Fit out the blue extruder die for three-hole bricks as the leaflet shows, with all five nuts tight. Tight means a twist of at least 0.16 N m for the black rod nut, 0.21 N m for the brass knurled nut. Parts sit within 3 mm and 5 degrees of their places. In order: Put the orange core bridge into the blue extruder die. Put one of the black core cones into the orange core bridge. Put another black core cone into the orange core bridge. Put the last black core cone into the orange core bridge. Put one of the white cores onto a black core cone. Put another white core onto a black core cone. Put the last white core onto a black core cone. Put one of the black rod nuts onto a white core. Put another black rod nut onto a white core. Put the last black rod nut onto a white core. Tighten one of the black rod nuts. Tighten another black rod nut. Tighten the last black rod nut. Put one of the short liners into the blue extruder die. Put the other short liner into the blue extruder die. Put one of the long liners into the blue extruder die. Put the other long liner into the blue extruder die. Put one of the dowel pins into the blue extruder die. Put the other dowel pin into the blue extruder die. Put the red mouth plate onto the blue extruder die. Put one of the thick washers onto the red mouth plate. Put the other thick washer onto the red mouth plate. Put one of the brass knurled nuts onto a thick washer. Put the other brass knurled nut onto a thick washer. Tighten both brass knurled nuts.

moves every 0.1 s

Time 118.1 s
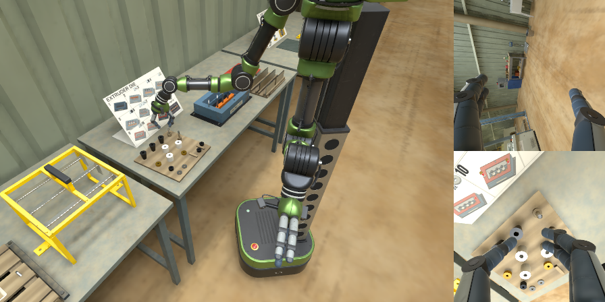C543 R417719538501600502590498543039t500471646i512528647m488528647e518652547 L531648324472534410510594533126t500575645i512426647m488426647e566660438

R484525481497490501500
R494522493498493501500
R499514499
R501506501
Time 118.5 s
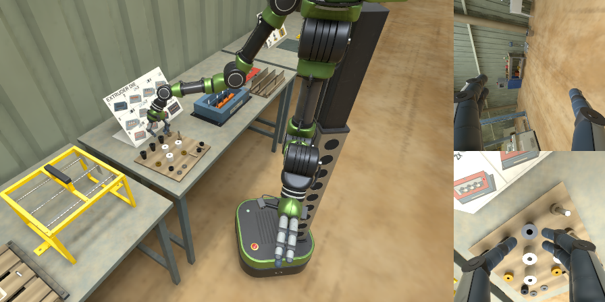C543 R413726533501600500585499552039t500471646i512528647m488528647e511649546 L531648324472534410510594533126t500575645i512426647m488426647e566660438

hold
hold
hold
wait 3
R501500502
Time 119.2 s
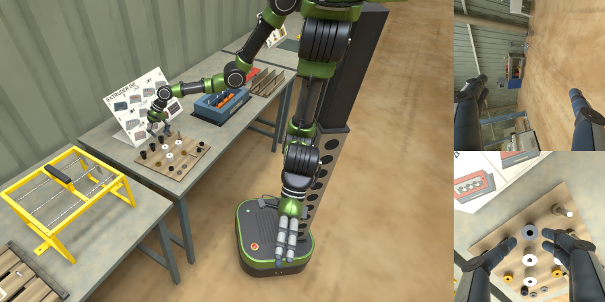C543 R412727533500600500585500552039t500471646i512528647m488528647e511649546 L531648324472534410510594533126t500575645i512426647m488426647e566660438

hold
hold
hold
R500509501
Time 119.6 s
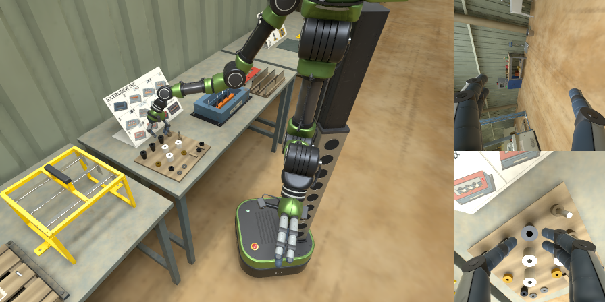C543 R412727533500600500585500552039t500471646i512528647m488528647e511649546 L531648324472534410510594533126t500575645i512426647m488426647e566660438

R500518501
R500523501
R500522501
R500514501
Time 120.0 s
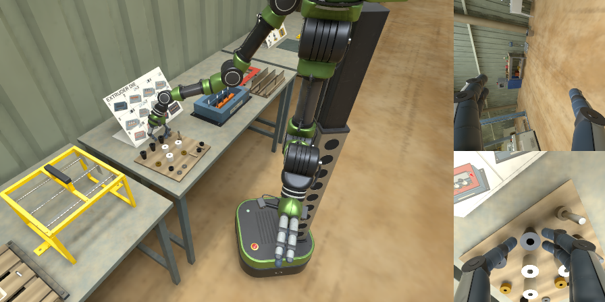C543 R412734533500600500585500552039t500471646i512528647m488528647e508647546 L531648324472534410510594533126t500575645i512426647m488426647e566660438

R501507501
hold
hold
hold
Rt500509500i500491500m500492500
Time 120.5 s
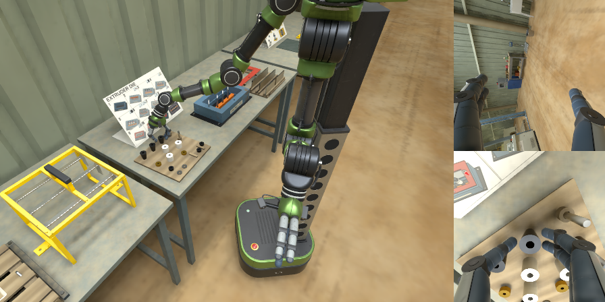C543 R412736533500600500585500552039t500471646i512528647m488528647e507646546 L531648324472534410510594533126t500575645i512426647m488426647e566660438

Rt500502500i500498500m500499500
Rt500506498i500495498m500495499
Rt500505500i500494500m500495500
Rt500504500i500495500m500495500
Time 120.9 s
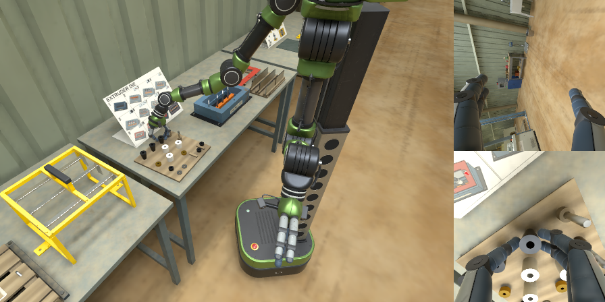C543 R412736533500600500585500552025t500479645i512520646m488521646e507646546 L531648324472534410510594533126t500575645i512426647m488426647e566660438

Rt500503501m500496501
Rt500499500i500499500m500495500
Rt500504499i500497499m500498499
Rt500508497i500493498m500496498
Rt500512496i500491497m500494497
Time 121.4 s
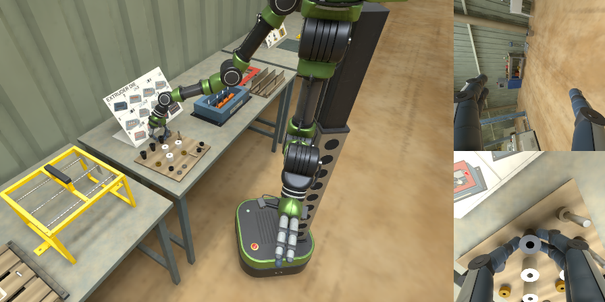C543 R412736533500600500585500552021t500480645i512519647m488518646e507646546 L531648324472534410510594533126t500575645i512426647m488426647e566660438

Rt500508497i500493498m500495498
Ri500493498m500494498
Rt500507498
hold
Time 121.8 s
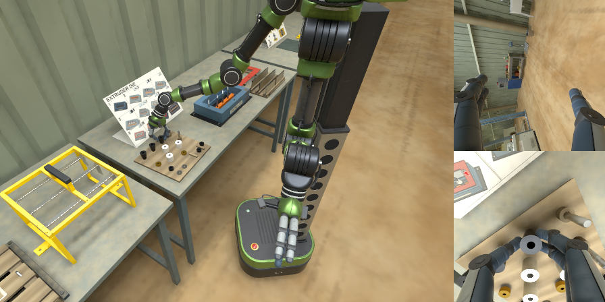C543 R412736533500600500585500552020t500482645i512518646m488518646e507646546 L531648324472534410510594533126t500575645i512426647m488426647e566660438

hold
R501488500
R502475502500501500500
R509462510500504500500
